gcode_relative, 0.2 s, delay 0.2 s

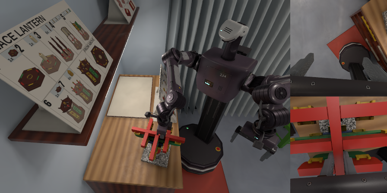R 580 -49 1031, 0 0 -100, -87 -49 0, 19. L 458 305 1178, 1 0 -100, 0 -100 0, 110. Base. Camera 978 246 1806, -49 -53 -69, -71 70 -3

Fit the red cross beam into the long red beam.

T1 G91 G1 X-0.2 Y0.6 Z-0.1 A-0.1 B0.1 C0.0 S36.4
